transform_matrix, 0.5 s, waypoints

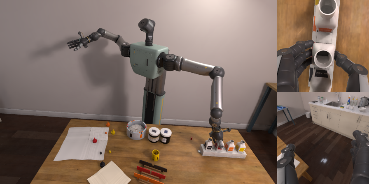R 436 -557 609, 92 -22 -34, -22 -97 3, 126, tips 0 -75 145, 23 74 147, 0 74 147, -23 74 147. L 115 761 97, -27 30 -91, 79 62 -4, 40, tips 0 30 144, 23 -28 146, 0 -28 146, -23 -28 146. Base. Camera 1212 829 1007, -69 -54 -49, -64 77 5
right matrix: 0.334 -0.221 0.916 0.436 -0.047 -0.975 -0.218 -0.557 0.941 0.030 -0.336 0.609; gripper: 0.126; thumb: 0.000 -0.075 0.145; index: 0.023 0.074 0.147; middle: 0.000 0.074 0.147; ring: -0.023 0.074 0.147
left matrix: -0.553 0.787 -0.274 0.115 0.729 0.616 0.297 0.761 0.403 -0.036 -0.915 0.097; gripper: 0.040; thumb: 0.000 0.030 0.144; index: 0.023 -0.028 0.146; middle: 0.000 -0.028 0.146; ring: -0.023 -0.028 0.146
base: 0.000 0.000 0.000

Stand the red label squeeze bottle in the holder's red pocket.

right matrix: 0.333 -0.221 0.917 0.436 -0.047 -0.975 -0.218 -0.558 0.942 0.029 -0.335 0.609
left matrix: -0.553 0.787 -0.274 0.115 0.730 0.616 0.297 0.761 0.402 -0.035 -0.915 0.088; gripper: 0.025; thumb: 0.000 0.015 0.140; index: 0.023 -0.021 0.145; middle: 0.000 -0.018 0.144; ring: -0.023 -0.021 0.145
